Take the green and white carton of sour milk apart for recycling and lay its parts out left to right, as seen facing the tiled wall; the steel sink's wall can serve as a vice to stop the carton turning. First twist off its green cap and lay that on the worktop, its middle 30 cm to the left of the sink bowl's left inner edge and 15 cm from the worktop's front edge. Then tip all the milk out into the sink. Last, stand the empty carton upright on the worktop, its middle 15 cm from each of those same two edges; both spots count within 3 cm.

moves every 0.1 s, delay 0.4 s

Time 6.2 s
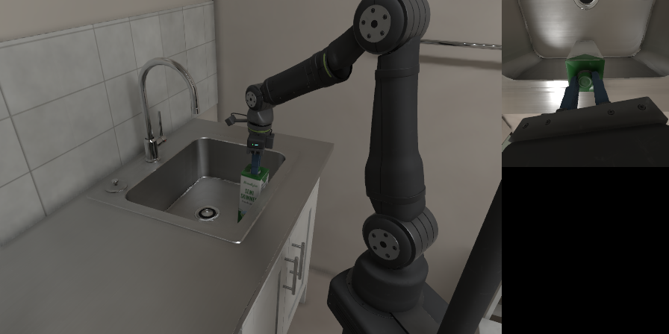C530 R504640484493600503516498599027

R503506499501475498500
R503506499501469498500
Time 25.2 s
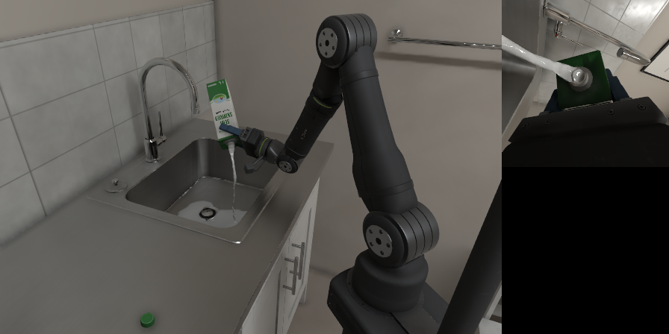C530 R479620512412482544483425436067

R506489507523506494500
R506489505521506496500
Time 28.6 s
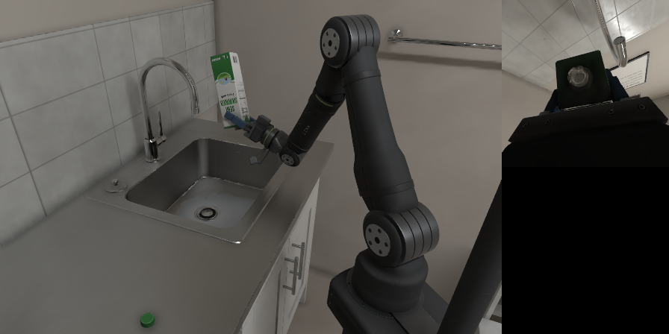C530 R484607517416465541469468410066

R500500492468495504500
R500499492468496504500
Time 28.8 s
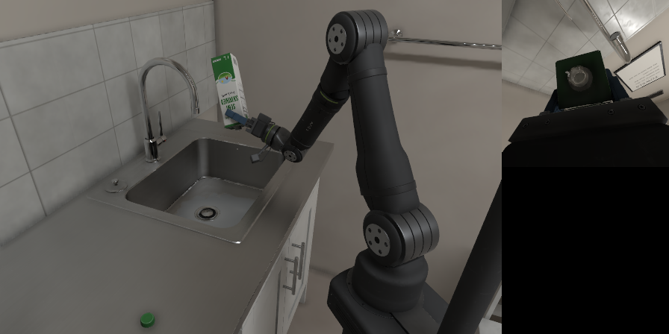C530 R484607517413473542477448418066

R500499491468496503500
R500499490467497503500
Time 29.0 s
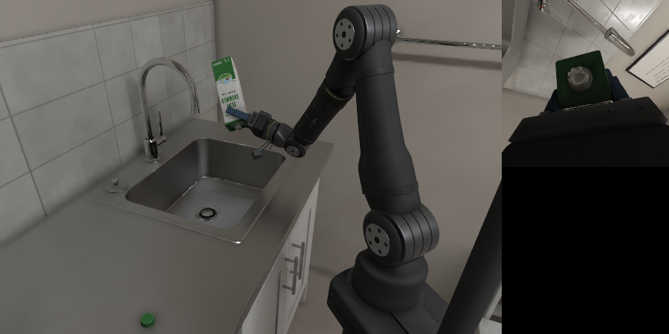C530 R484607515411483542483426435066

R500499488467499503500
R500499485467501502500
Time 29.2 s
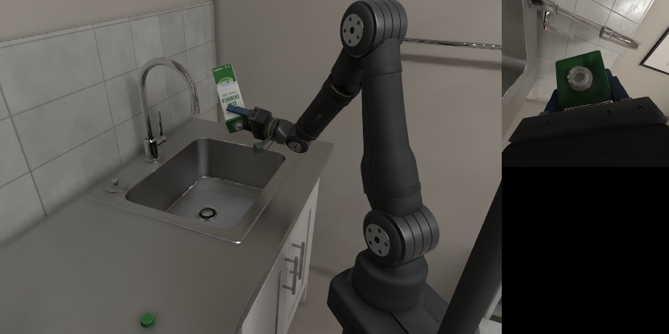C530 R484607514410490543486414450066

R499498479466501502500
R498497473467501502500
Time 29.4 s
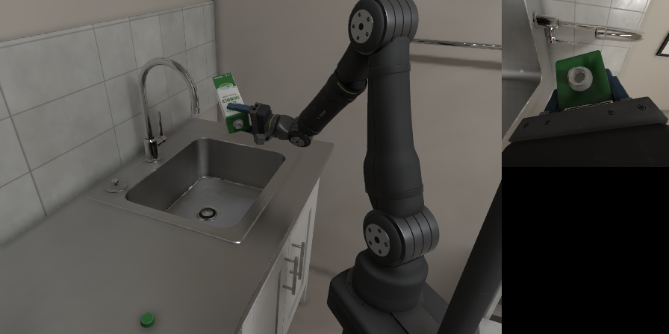C530 R484607512409499542489405473066

R497495466467502501500
R497495460467503500500
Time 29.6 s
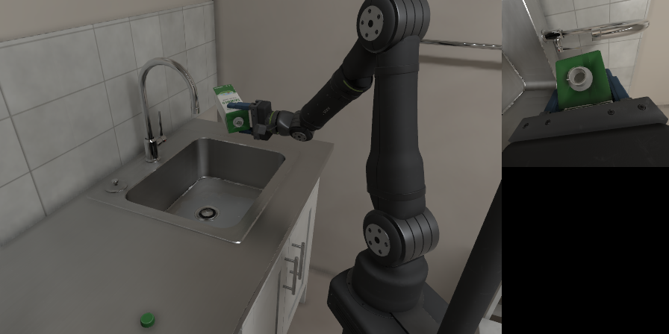C530 R484607509409508541490401498067

R496495456468503499500
R495495452468504498500
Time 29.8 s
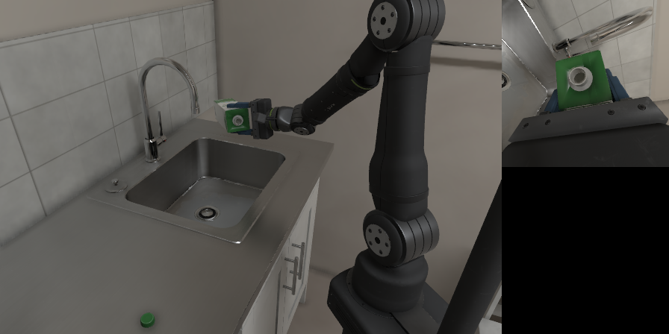C530 R484606504409518538491403523067

R494496450469504497500
R493496447469505497500
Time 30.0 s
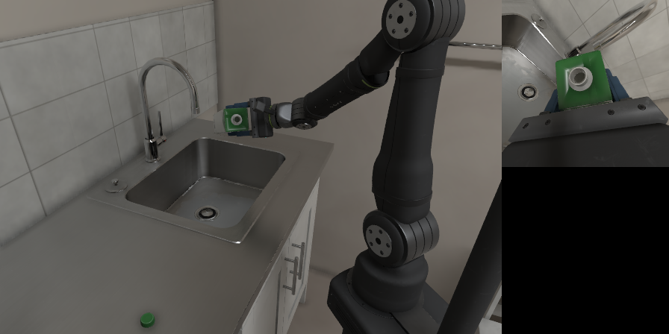C530 R484605495410527534491412547067

R492496447470505496500
R491496445471504495500
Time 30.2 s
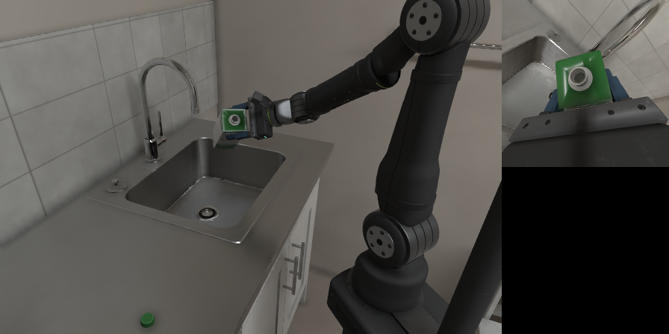C530 R483604485412537529491427567066

R490497441473502494500
R488497436475501493500
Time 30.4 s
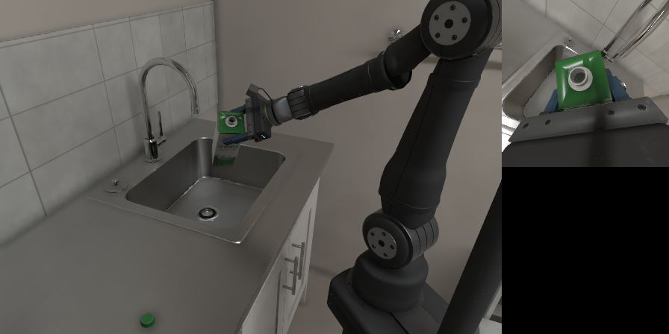C530 R482603471414547521493449586066

R487497438481498494500
R485498437487494495500
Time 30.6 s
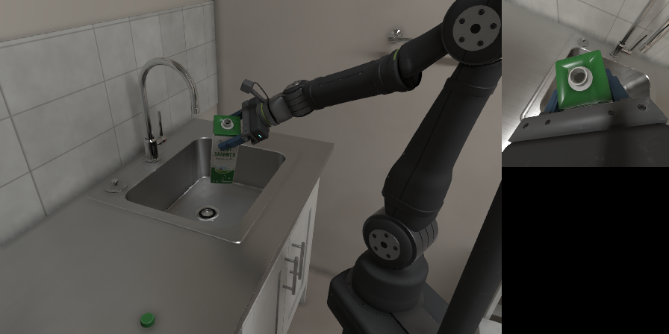C530 R480602459417555513494469595066

R482501437492490497500
R481503439497488499500
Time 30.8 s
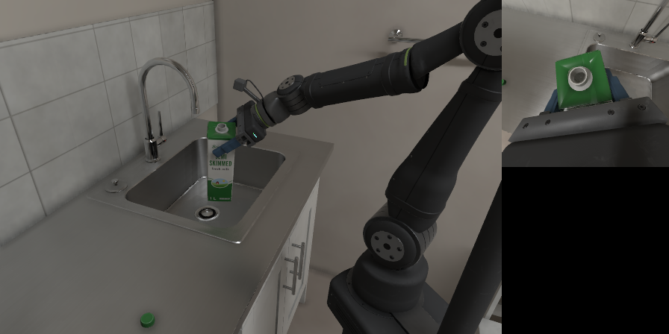C530 R478602449420559506494483598067

R482505446499489500500
R483507451499490500500
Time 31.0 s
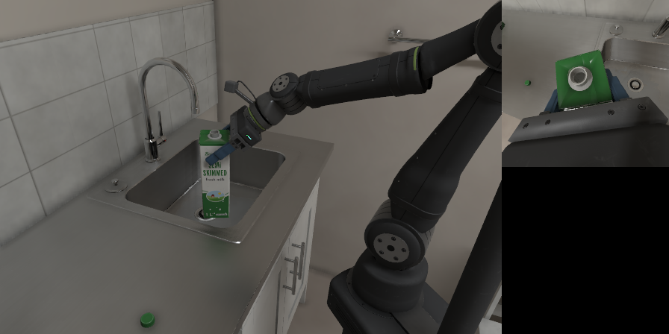C530 R476601435422563497492495600066

R485510459499493500500
R488512469499496500500
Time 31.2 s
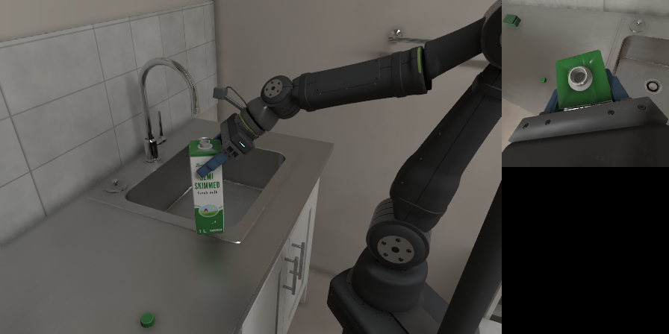C530 R472602421424564488484499599066

R492513481
R496513491
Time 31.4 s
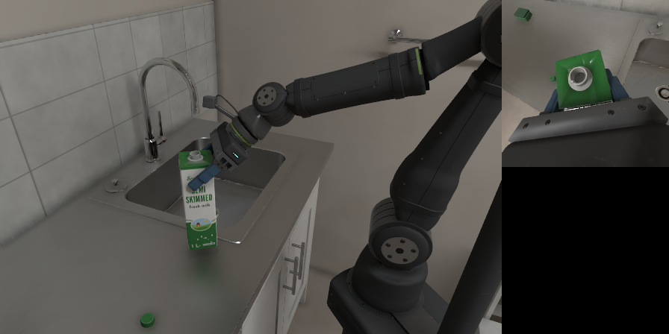C530 R469603410425564483477499597066

R499510497
R500506500
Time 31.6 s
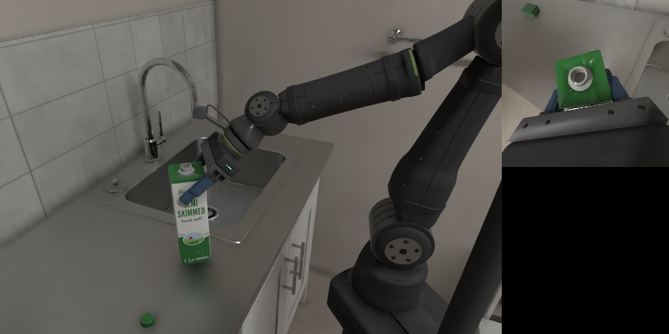C530 R466605402426564480473499596066

hold
R500501500
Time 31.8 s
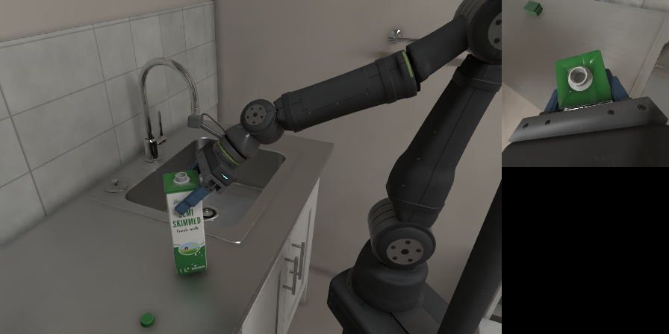C530 R464608398426564479472500596066

hold
hold
